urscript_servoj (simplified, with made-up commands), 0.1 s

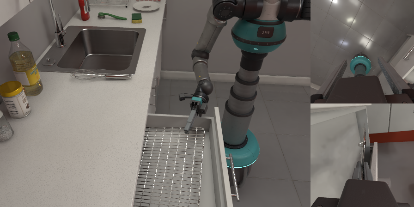R joints -18 14 2 112 -38 -29 -26, 440 -315 884, 91 -33 -24, 16 -24 96, 4. L joints 109 49 -89 90 -77 105 -102, 430 228 1141, 0 -1 -100, 59 -81 1, 80. Torso joints 282. Camera 1187 -376 1631, -77 -7 -64, -9 100 0
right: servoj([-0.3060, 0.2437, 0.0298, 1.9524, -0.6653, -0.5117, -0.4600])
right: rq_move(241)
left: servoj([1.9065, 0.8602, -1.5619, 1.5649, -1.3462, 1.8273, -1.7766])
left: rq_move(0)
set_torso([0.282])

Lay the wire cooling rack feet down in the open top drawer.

right: servoj([-0.2826, 0.3690, -0.0474, 1.9793, -0.4885, -0.6783, -0.5472])
right: rq_move(255)
left: servoj([1.9059, 0.8580, -1.5624, 1.5618, -1.3467, 1.8272, -1.7778])
